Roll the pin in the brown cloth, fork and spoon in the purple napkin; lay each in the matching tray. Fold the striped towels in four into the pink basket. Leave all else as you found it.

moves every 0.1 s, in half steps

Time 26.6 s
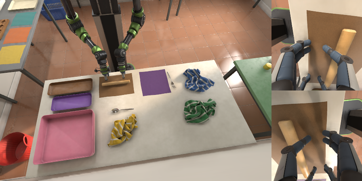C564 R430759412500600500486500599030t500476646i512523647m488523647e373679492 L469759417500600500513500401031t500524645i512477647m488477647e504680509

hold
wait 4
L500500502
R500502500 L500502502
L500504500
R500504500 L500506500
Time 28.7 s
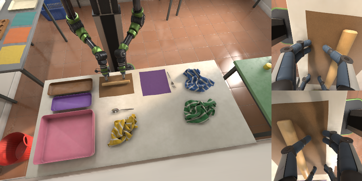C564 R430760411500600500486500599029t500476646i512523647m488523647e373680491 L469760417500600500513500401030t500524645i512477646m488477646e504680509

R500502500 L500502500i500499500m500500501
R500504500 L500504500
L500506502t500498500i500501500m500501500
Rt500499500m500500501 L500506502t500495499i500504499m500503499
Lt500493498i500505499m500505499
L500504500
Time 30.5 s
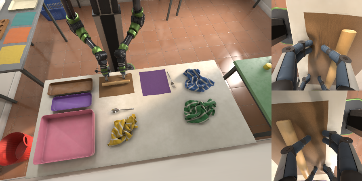C564 R430760412500600500486500599029t500476645i512522647m488522646e373680491 L469760417500600500513500401022t500520645i512481646m488481646e503680508

R500504498t500513496i500490497m500491497 L502504500t500496499i500503500m500503500
Rt500521492i500484495m500484495 L502504498t500491497i500507498m500507498
R500502496t500523489i500481493m500481493 Lt500486495i500511497m500511497
R500500496t500517492i500485495m500485495 L502502498t500484493i500513495m500513495
R500500496t500488507i500508505m500508505 L500502498t500487495i500511497m500511497
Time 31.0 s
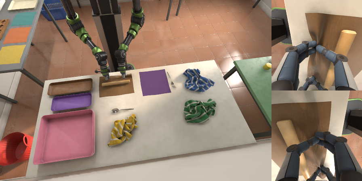C564 R430761411500600500486500599000t500498637i512505641m488505641e374680491 L469761417500600500513500401000t500505639i512493642m488493642e503680508

R500502498t500486508i500509505m500509505 L500500496t500491496i500509497m500509497
R500504498t500493505i500504503m500504503 L500502496t500495498i500506498m500505499
R500504498t500496503i500504502m500504502 Lt500495499i500507498m500505499
R500506498t500503499i500497500m500498500 L500504498
R500506498t500512495i500490497m500491497 L500506498t500490496i500510496m500509497
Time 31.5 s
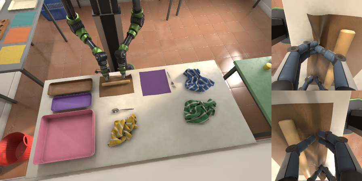C564 R430761410500600499486501599003t500490643i512510645m488511645e374680490 L469761416500600500513500401000t500503640i512495643m488495643e503680507

R500504498t500520489i500483493m500483493 L502506496t500489495i500511496m500510496
Rt500518490i500485493m500485493 Lt500487493i500512495m500511495
R500500496t500513493i500488495m500488495 L502504498i500512495m500512495
Rt500489506i500507504m500507504 Lt500487493i500512495
R500500502t500493506i500503504m500503504 L500500502
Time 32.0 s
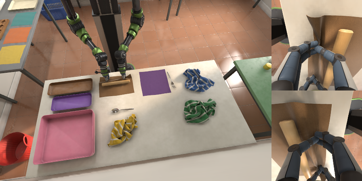C564 R430761409500600499486501599000t500495642i512504644m488504644e375680490 L469761415500600500513500401000t500502640i512496643m488496643e502680507

Ri500502503 L500500502i500513494
Rt500499503i500500502m500500502 Lt500486492m500512494
Rt500501502i500498502m500498502
Rt500502501i500497501m500498501
R498506504t500503501i500496501m500497501
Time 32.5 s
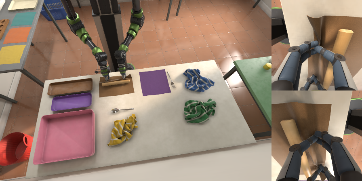C564 R431760409500600499486501599000t500494645i512503647m488504647e375680490 L469761415500600500513500401000t500502640i512496643m488497643e502680507

R498504504t500504500i500497500m500496500
R496500504t500493500i500509500m500508500
R494496505502502500500t500491499i500512499m500510499
R492494505t500494499i500509499m500507499
R492492503t500492500i500509500m500507500
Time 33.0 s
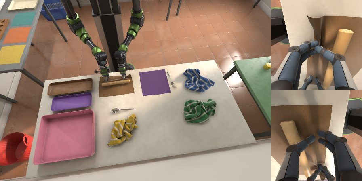C564 R430760410500600500487500599007t500488645i512512646m488511646e374680491 L469761415500600500513500401000t500502640i512496643m488497643e502680507

R492494503t500494500i500506500m500506500
R494496503
R494498503t500495500i500505500m500506500
R494500503
R492500503t500495500i500505500m500506500
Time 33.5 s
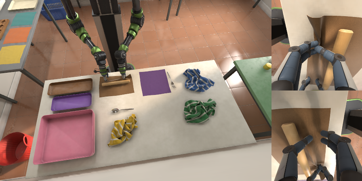C564 R428759410500600500487500599021t500480645i512519646m488518646e374680492 L469761415500600500513500401000t500502640i512496643m488497643e502680507

R492500503
R492500503t500495500i500505500m500505500
R492500503
R492500503t500497500i500504500m500504500
Rt500498500
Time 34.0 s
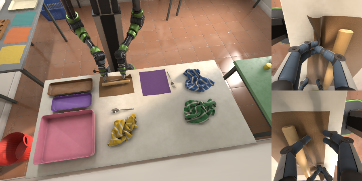C564 R427759410500600500487500599033t500474645i512524646m488524646e373679493 L469761415500600500513500401000t500502640i512496643m488497643e502680507

hold
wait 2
R500502500
R500504500500500502500
R500506498
R500506500
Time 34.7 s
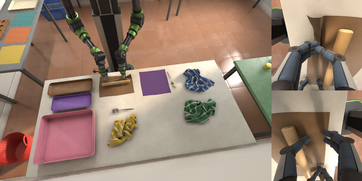C564 R426760410500600500487500599035t500474645i512526646m488526646e373679493 L469761415500600500513500401000t500502640i512496643m488497643e502680507

R500504500500498500500
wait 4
R500502502
R500504502m500500501
Rt500499501
hold
hold
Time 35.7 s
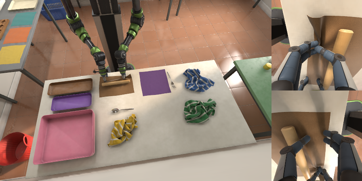C564 R427760410500600500486500599034t500474646i512526646m488526647e374679493 L469761415500600500513500401000t500502640i512496643m488497643e502680507

hold
R500504500
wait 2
Rt500502500i500499500m500498500
Rt500506498i500496499m500495499
Rt500509497i500494498m500493498
R498502502i500494499
Rt500503500i500497500m500497500
R500502502t500500501i500500501
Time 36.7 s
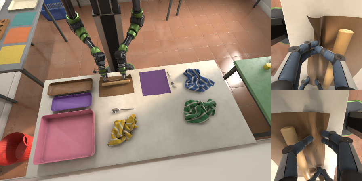C564 R426760410500600500486500599021t500482644i512520645m488519645e374680493 L469761415500600500513500401000t500502640i512496643m488497643e502680507

R500502500t500500501i500500501
hold
R500504500t500499501
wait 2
Rt500498501
Rm500501501
Rt500497501
R500502502
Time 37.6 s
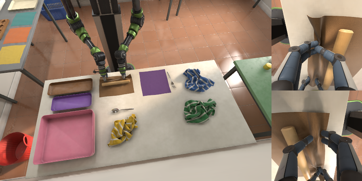C564 R427760410500600500486500599021t500481645i512520646m488519646e374680492 L469761415500600500513500401000t500502640i512496643m488497643e502680507

Rt500497501
R500504502t500500501
Rt500505498i500497499m500497499
Rt500510497i500493498m500493498
Ri500492498m500492498
Ri500495499m500495499
Rt500501500i500498500m500498500
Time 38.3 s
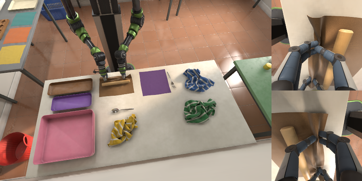C564 R427761410500600500486500599005t500490642i512513644m488512644e374680492 L469761415500600500513500401000t500502640i512496643m488497643e502680507

R500502500i500500501m500500501
Rt500498501i500501501m500501501
R498504500t500497502i500502502m500502502
Rt500497502
R498504502t500497502i500503502m500503502
Ri500502501
R498504502
hold
hold
Rt500498501i500502501
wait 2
Rt500501500i500500501m500500501
Rt500504499i500497500m500498500
R498504502i500497499m500497499
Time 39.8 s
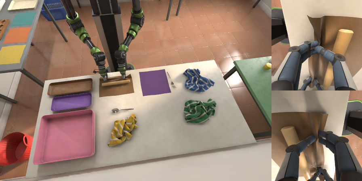C564 R427760410500600500486500599005t500489644i512512645m488512645e374680493 L469761415500600500513500401000t500502640i512496643m488497643e502680507

hold
R500502502t500505498i500496499m500496499
Rt500506498i500496499m500496499
R500502502i500496499m500496499
hold
Rt500507497i500494498m500494498
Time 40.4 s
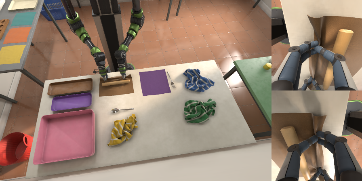C564 R426761410500600500486500599000t500495642i512508644m488508644e374680492 L469761415500600500513500401000t500502640i512496643m488497643e502680507

R500502500
R500504500
hold
Rt500506498i500495499m500495499
R498502502t500505498
Ri500496499
Rt500505498m500496499
Rt500511494i500491496m500491496
Rt500518489i500486493m500486493
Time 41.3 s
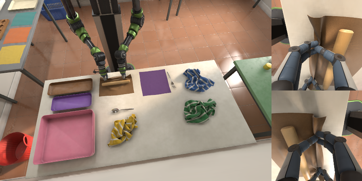C564 R427761410500600500486500599000t500495643i512507644m488507644e374680492 L469761415500600500513500401000t500502640i512496643m488497643e502680507

Ri500485493m500485493
hold
hold
hold
hold
